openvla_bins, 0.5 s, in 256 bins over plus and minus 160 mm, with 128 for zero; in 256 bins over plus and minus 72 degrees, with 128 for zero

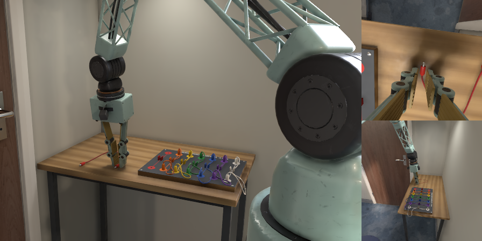R -221 139 1240, 3 92 40, -94 -10 32, 17. Base. Camera 1284, 3 -97 -25

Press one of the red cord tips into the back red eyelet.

128 128 131 121 127 131 14 128 128 128
